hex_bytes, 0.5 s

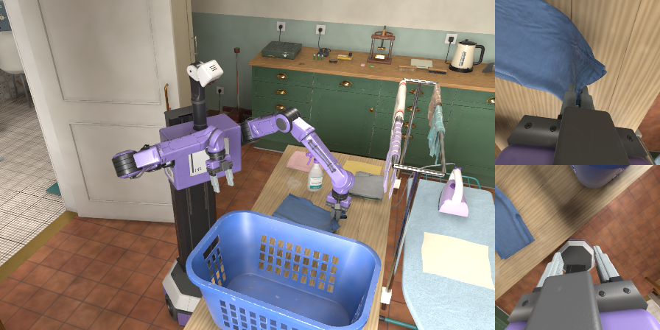R -102 951 1371, 16 97 -18, -76 0 -65, 60. L 373 1147 1400, -4 100 2, 88 4 -46, 11. Base. Camera 2032, 0 53 85, 100 1 0

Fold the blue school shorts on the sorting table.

8008008008008008005BF7FA53560C797808800E80800800800
